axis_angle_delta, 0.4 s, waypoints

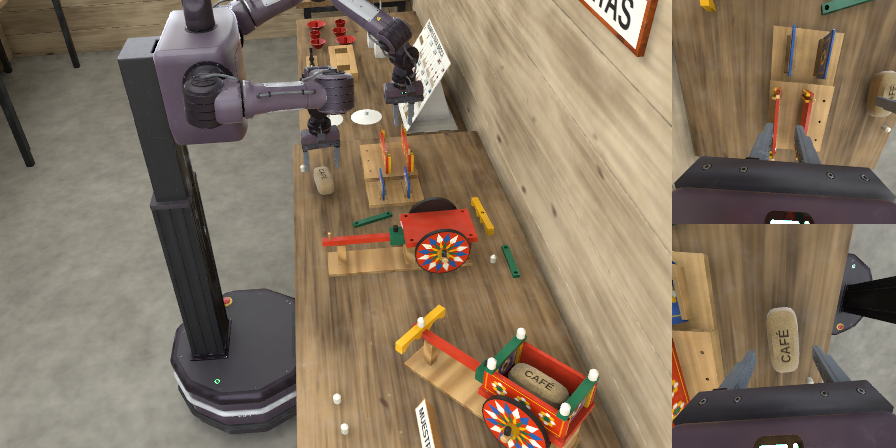R 327 95 79, 0 0 -100, -99 -15 0, 80. L 580 141 184, 0 0 -100, -100 -1 0, 30. Base. Camera 334 -1562 1153, 1 79 -62, 100 -6 -5

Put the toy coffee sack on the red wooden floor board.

right position: 0.2 -0.1 -5.0; rotation: 0.58 -0.35 -0.73 0.6
left position: 0.0 0.0 0.0; rotation: 1.00 0.04 0.04 0.1
base: 0.0 0.0 0.0
